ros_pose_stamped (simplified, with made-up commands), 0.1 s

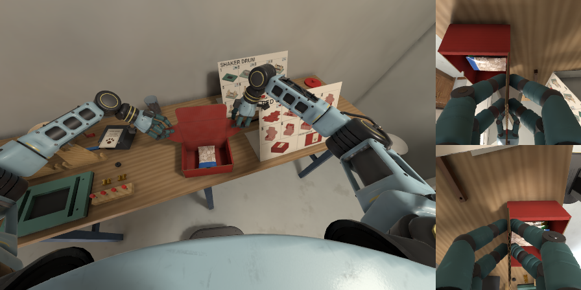R 542 -126 178, -2 26 -96, -100 -5 1, 0, tips 19 -6 130, 19 7 131, -19 7 131, -19 -6 131. L 527 164 177, 3 -68 -73, 100 5 -1, 0, tips 18 6 130, 19 -7 131, -19 -8 131, -19 6 131. Base. Head -5 56. Camera 126 -6 652, 55 -5 -83, -9 -100 0
right_pose: {position: {x: 0.5421, y: -0.1257, z: 0.1778}, orientation: {x: -0.718, y: 0.683, z: 0.098, w: 0.089}}
right_gripper: {position: 0.0000}
right_thumb: {thumb_x: 0.0185, thumb_y: -0.0063, thumb_z: 0.1302}
right_index: {index_x: 0.0186, index_y: 0.0070, index_z: 0.1306}
right_middle: {middle_x: -0.0186, middle_y: 0.0071, middle_z: 0.1310}
right_ring: {ring_x: -0.0186, ring_y: -0.0061, ring_z: 0.1309}
left_pose: {position: {x: 0.5273, y: 0.1643, z: 0.1775}, orientation: {x: 0.641, y: 0.674, z: -0.257, w: 0.263}}
left_gripper: {position: 0.0000}
left_thumb: {thumb_x: 0.0185, thumb_y: 0.0059, thumb_z: 0.1302}
left_index: {index_x: 0.0186, index_y: -0.0074, index_z: 0.1306}
left_middle: {middle_x: -0.0186, middle_y: -0.0077, middle_z: 0.1306}
left_ring: {ring_x: -0.0186, ring_y: 0.0055, ring_z: 0.1308}
base: {forward: 0.0000, left: 0.0000, turn_left: 0.000}
head: {pan: -0.087, tilt: 0.978}

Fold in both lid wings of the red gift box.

right_pose: {position: {x: 0.5386, y: -0.1258, z: 0.1781}, orientation: {x: -0.697, y: 0.705, z: 0.096, w: 0.091}}
right_thumb: {thumb_x: 0.0185, thumb_y: 0.0084, thumb_z: 0.1225}
right_index: {index_x: 0.0186, index_y: -0.0150, index_z: 0.1177}
right_middle: {middle_x: -0.0186, middle_y: -0.0158, middle_z: 0.1178}
right_ring: {ring_x: -0.0186, ring_y: 0.0165, ring_z: 0.1169}
left_pose: {position: {x: 0.5241, y: 0.1653, z: 0.1766}, orientation: {x: 0.624, y: 0.692, z: -0.247, w: 0.267}}
left_thumb: {thumb_x: 0.0185, thumb_y: -0.0078, thumb_z: 0.1231}
left_index: {index_x: 0.0186, index_y: 0.0133, index_z: 0.1188}
left_middle: {middle_x: -0.0186, middle_y: 0.0149, middle_z: 0.1179}
left_ring: {ring_x: -0.0186, ring_y: -0.0180, ring_z: 0.1168}
base: {forward: 0.0000, left: -0.0001, turn_left: 0.000}
